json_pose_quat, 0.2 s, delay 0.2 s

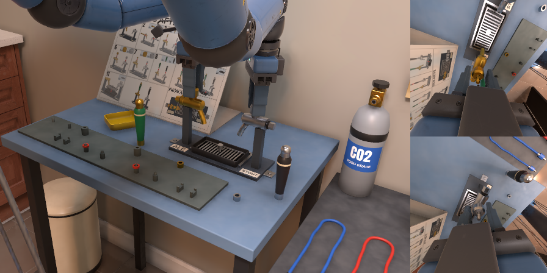R 641 -90 1001, 0 0 -100, -80 -60 0, 36. L 641 80 1001, 0 0 -100, -98 -19 0, 36. Base. Camera -143 -435 1360, 76 46 -46, 54 -84 4
{"right": {"position": [0.641, -0.090, 1.001], "rotation": [0.000, 0.895, -0.445, 0.002], "gripper": 0.036}, "left": {"position": [0.641, 0.080, 1.001], "rotation": [0.002, 0.770, -0.638, 0.001], "gripper": 0.036}, "base": [0.000, 0.000, 0.000]}

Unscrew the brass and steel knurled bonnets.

{"right": {"position": [0.642, -0.090, 1.001], "rotation": [0.002, 0.589, -0.808, 0.001]}, "left": {"position": [0.642, 0.080, 1.001], "rotation": [-0.001, 0.391, -0.920, 0.001]}}
